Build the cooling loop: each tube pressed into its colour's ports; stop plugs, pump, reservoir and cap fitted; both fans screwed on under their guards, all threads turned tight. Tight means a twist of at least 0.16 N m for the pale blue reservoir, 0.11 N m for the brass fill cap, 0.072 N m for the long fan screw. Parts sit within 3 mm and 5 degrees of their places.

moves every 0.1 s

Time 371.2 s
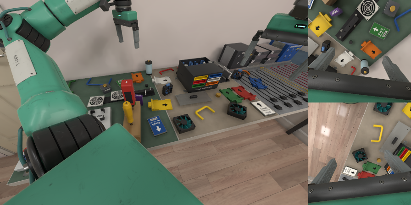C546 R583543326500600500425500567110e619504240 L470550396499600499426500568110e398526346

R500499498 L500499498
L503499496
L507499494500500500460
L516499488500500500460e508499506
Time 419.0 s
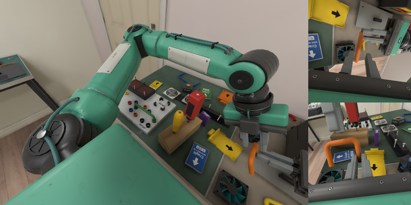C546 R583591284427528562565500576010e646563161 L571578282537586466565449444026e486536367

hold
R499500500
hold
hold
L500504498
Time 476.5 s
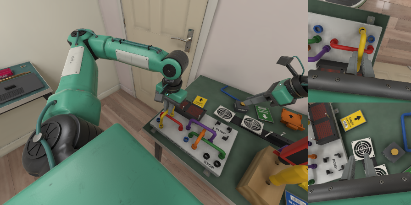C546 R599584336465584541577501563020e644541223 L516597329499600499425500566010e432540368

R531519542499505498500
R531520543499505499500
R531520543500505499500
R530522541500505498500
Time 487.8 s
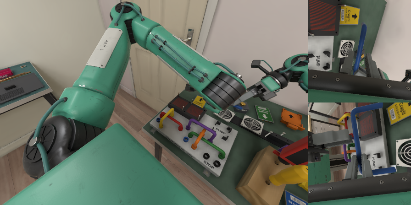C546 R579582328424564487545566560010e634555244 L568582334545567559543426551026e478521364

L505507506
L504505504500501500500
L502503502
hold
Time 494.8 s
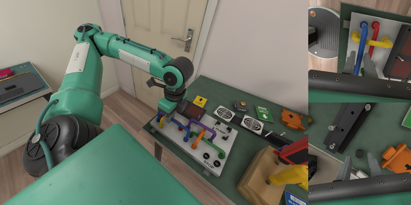C546 R662608305499600501492499600036e648552212 L518597318500600499566501575019e440536369

R499508499 L500485500
R500512499 L499478499
R500512499 L499475499
R499509499 L499477499
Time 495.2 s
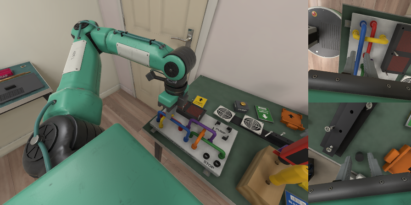C546 R662613305499600501492499600036e648554212 L518589319500600499566501575019e439533368

R499506499 L500483499
L500491499
hold
L499499499
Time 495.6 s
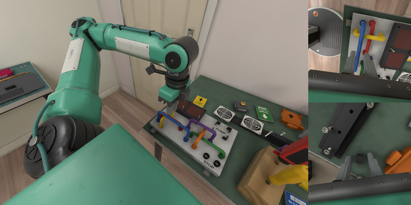C546 R662614305499600501492499600036e648555212 L518584319500600499566501575019e439531368

R499499500500500500464
hold
hold
R500499499
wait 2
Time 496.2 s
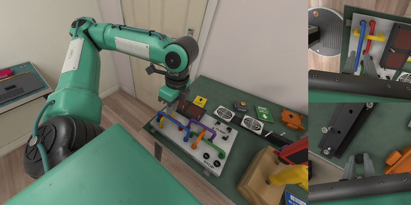C546 R662614305499600500492499600019e648555212 L518584319500600499566501575019e439531368

hold
R499493499 L505499503500499500500
R497485499 L511500507500497500540
R493474501 L522501513500495500540e516497502
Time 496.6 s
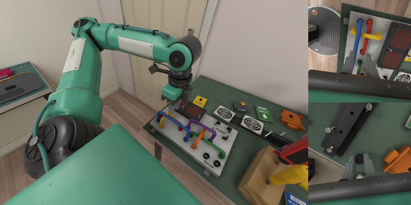C546 R661611305499600500492499600019e648554212 L521585321500600498564501577034e440531368

R486465502500499500500 L532501520500493500540e522497503
R477459504500498500500 L540502525500491500527e529498503
R468459505500497500500 L543503527500489500500
R461462506500497500500 L544504528501489500500
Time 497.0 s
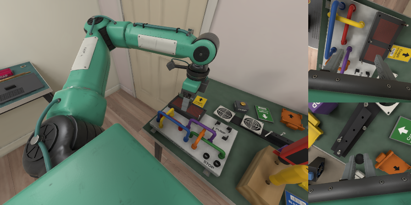C546 R651594307500600501489499599019e647547213 L538586332499600498553502585072e451530369

R457466506500497500500 L545505528501489499500
R454471506500496500500 L545506528501489499500e535502500
R452475505500496501500 L544507528501489500500e536500498
R451478504500496501500 L538509524501491500500
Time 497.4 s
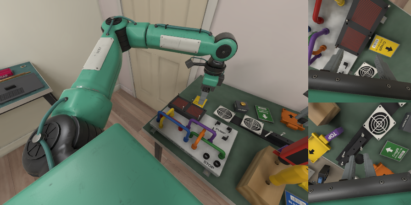C546 R631582309500600501483499599019e646541216 L557590344498600499539502592072e466531369

R450480502500496500500 L531511520501492499500
R448483500500495500500e493487514 L520510513
R446485498500495500500 L510509506500498499500
R447488495499496501500 L504505502
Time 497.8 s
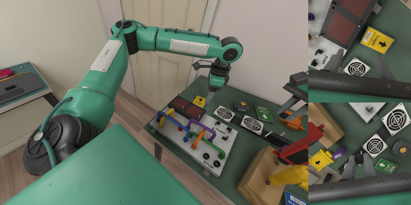C546 R609576309500600501476499597019e643535222 L565594349499600499533501594072e474533369

R447491492500496501500
R448495489500495501500
R447498486500495500500
R448501484500496500500
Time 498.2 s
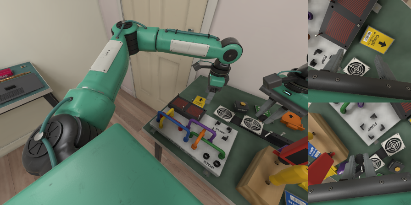C546 R586575304500600500470500595019e640532227 L565595349499600499533501594072e474534369

R449504482500496501500e492495514
R451509480500495501500e492497514
R453514479500495500500e492500516
R456521479500496500500e492505518
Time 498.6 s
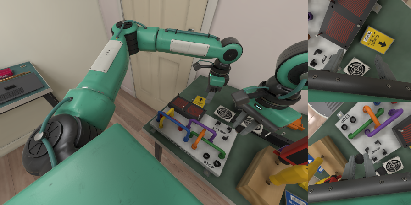C546 R566579296500600501464499593019e636530234 L565594349499600499533501594072e474534369

R459527480499497501500e492508519
R465534482500497501500
R472538485500497501500
R481539489
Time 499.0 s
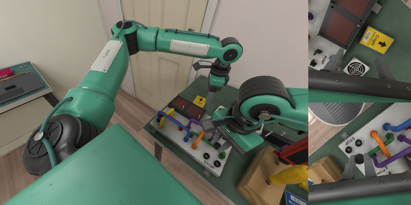C546 R553592289499600500460500592019e633535242 L565594349500600499533501594072e474534369

R489535493500499500500
R495526497
R498516498
R499507499
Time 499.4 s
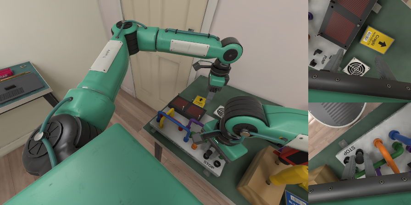C546 R550605288499600500459500591019e632542245 L565594349500600499533501594072e474534369

hold
hold
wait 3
R501499499
hold
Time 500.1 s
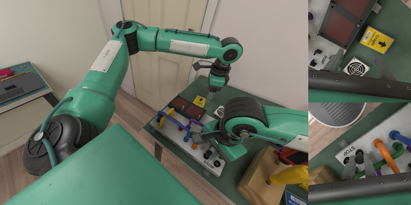C546 R550605288499600500459500591019e633542245 L565594349500600499533501594072e474534369

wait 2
R499500499
R499501499
R499503499
R499504499
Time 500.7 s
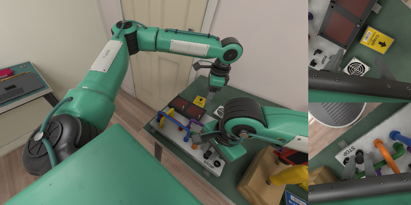C546 R550606288499600500459500591019e633543245 L565594349500600499533501594072e474534369

R499504499
R500504499
R500505499
R500507499
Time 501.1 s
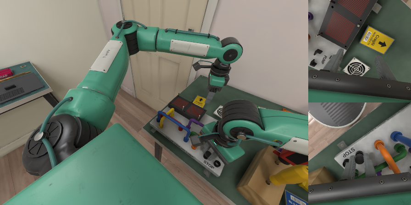C546 R550608288499600500459500591019e633544246 L565594349500600499533501594072e474534369

R500506499
R500499499
hold
hold
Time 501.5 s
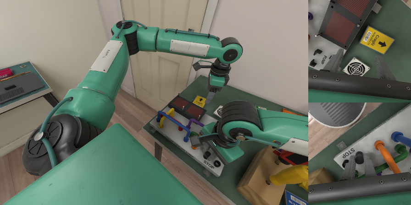C546 R550608288499600500459500591019e632544245 L565594349499600499533501594072e474534369

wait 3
R500503499
R500507499
R500509499
R500511499
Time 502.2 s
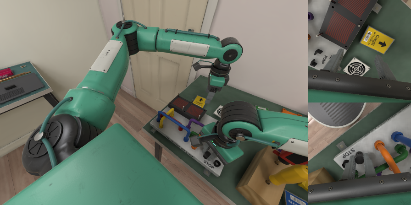C546 R550609288499600500459500591019e633545246 L565594349500600499533501594072e474534370

hold
R500510499
R500506499
R500502499
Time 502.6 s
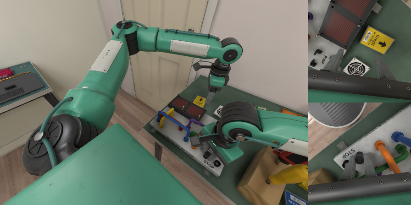C546 R550609288499600500459500591019e633545246 L565594350500600499533501594072e475534369

R500500499
R500499499500500500510
R500499499500500500509
hold
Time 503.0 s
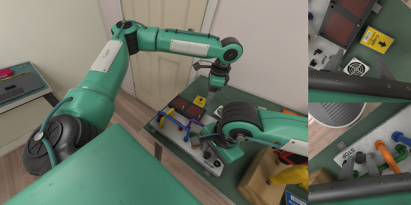C546 R550608288499600500459500591028e633545245 L565594349500600499533501594072e474534369

hold
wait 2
R499493499 L503499501
R500485499 L507500504
R501472499 L509506506
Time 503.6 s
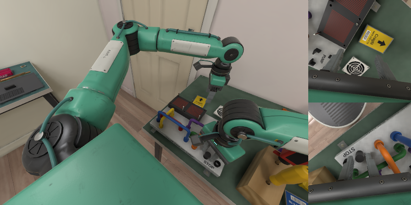C546 R550606288499600500459500591028e633543245 L567594350500600499533501594072e475534369

R502461499 L509513506
R505452498500499500500 L506513503
R510448497 L502510501
R516447496500499501500e506475478
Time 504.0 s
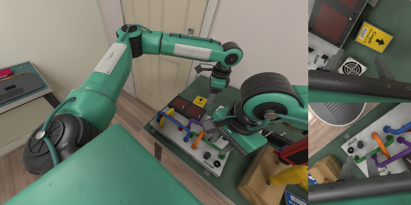C546 R553587287499600500458500591028e633534241 L569600352499600499533501594072e478537369

R521450496499498501509 L500501499
R527454495499497501500
R533458495499497501500
R540464494499496501500
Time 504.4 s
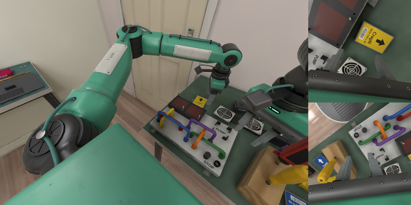C546 R564567286497600499455500589037e637527229 L569600352500600499533501594072e478537369

R544470493498495501500e511491465
R548477493498495501500e509489462
R550482493498495501500e508490462
R552488493499495501500e507495464
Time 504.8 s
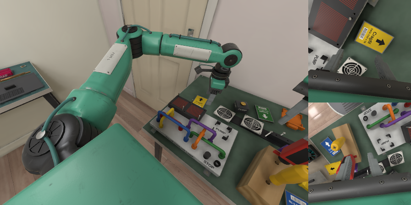C546 R584556284495600496448501586037e642523214 L569600352500600499533501594072e478537369

R553492493499495501500e506496466
R553498492498495502500e505500470
R553501492498495502500e505504475
R553505493499495501500e504503478
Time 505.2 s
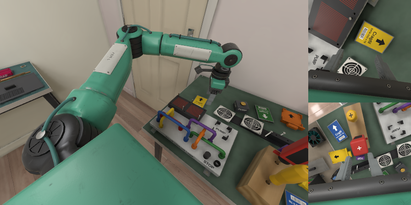C546 R607555281492599494442501582037e644522200 L569600352500600499533501594072e478537369

R553507493499495501500e503504482
R551509493499495501500e504508486
R551512493499495501500e502505488
R551515493499495501500e502504491
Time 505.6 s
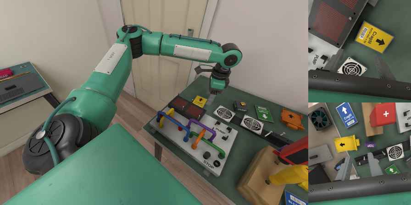C546 R630559278490599492436500577037e645524192 L569600352500600499533501594072e478537369

R549517493499495501500e503509495
R548521494499495501500e504513498
R546523494499495501500
R540524495499496501500
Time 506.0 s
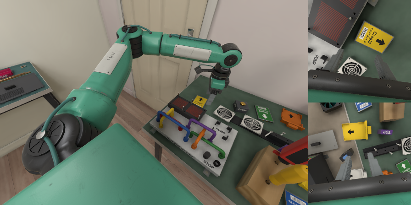C546 R651568276488599489431500572037e647529190 L569600352499600499533501594072e477537369

R531523496499497501500
R519518497
R508512499
R502505500
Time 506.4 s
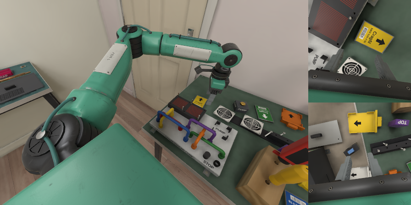C546 R661576275487598488429499570037e648533191 L569600352499600499533501594072e477537369

R499501500
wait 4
R498499500
hold
R498499500
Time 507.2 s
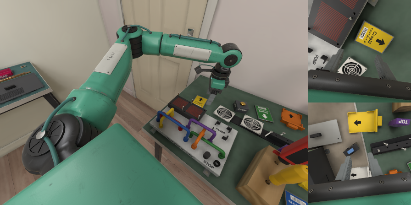C546 R661577275488599488429500570037e648534191 L569600352499600499533501594072e477537369

hold
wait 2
B502497500
B509490500
B518479500
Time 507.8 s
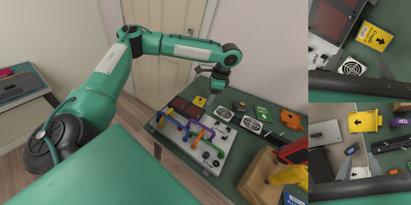C546 R661576275488599488429500570037e649534191 L570600352500600499533501594072e479537369

B527469500
B534461499
R501500498 B539456499
B540454499
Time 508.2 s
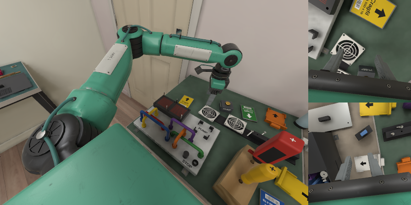C546 R661577275488599488429500570037e648534191 L569600352499600499533501594072e478537369

B538456500
B534461500
B528468499
B520477499
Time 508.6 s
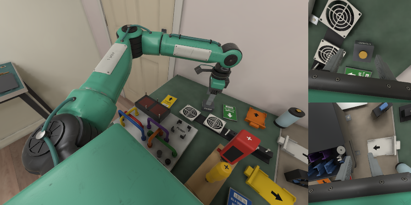C546 R660577275487598488429499570037e647533191 L569600352499600499533501594072e476537369

B511488500
hold
hold
hold
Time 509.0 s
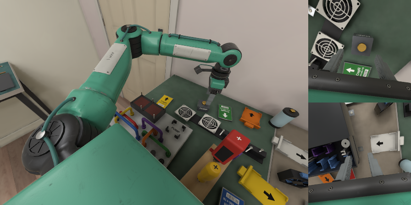C546 R660576275488599488429500570037e648533191 L569600352500600499533501594072e477537369

hold
R502501500 L501501500
R503500505 L499503501
R507501511 L498506501500499500500
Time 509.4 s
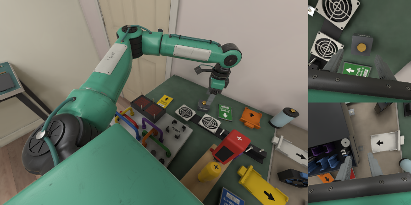C546 R661577276488599488429499570037e648534192 L569601353499600499533501594072e477537370

R514507520 L498513501
R520515526500499500500 L499517501
R519529523 L499515500
R514540516 L499509500
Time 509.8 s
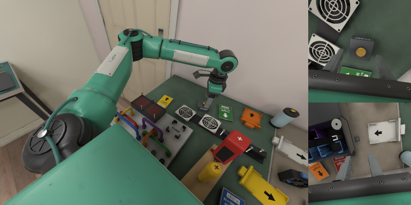C546 R669584285487598488428499570037e648537203 L569607353499600499532501595072e478541370

R507543507 L499503499
R501539502e502515507
R499528499
R499517499
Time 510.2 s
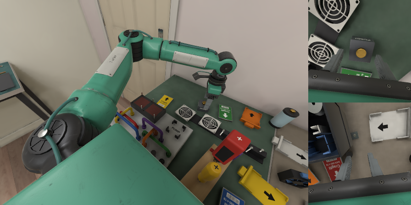C546 R671600287487598488428500570037e648543205 L569608353499600499533501595072e478541370

R499508499
R499502500
hold
hold
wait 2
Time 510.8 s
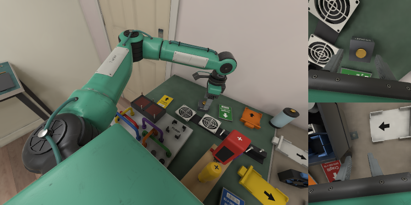C546 R671603287488598488428500570037e648544205 L569608353499600499533501595072e478541370

hold
L498500500
hold
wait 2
R505504493500498500500
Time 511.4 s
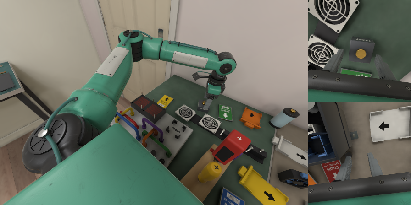C546 R671602287488599488428500570037e648544205 L569608353499600499533501595072e477541370

R511510488500497500500
R514516485500497500500
R512518487500497500500
R507518491500498500500
